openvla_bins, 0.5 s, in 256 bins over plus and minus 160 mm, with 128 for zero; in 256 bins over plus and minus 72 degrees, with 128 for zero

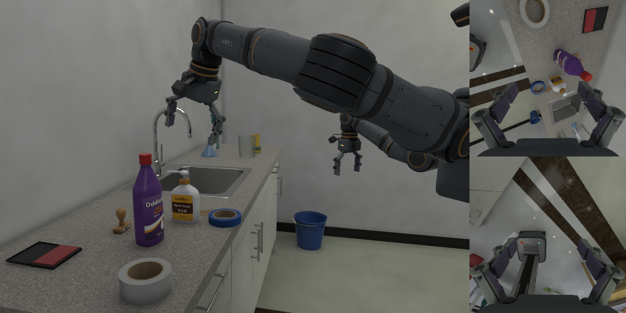R 460 69 1361, 1 98 20, 86 -11 50, 106. L -105 -52 786, -25 86 45, -89 -39 25, 106. Camera 448, 0 -98 -20

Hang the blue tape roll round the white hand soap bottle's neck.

128 128 128 128 128 128 255 123 143 241 136 194 212 255
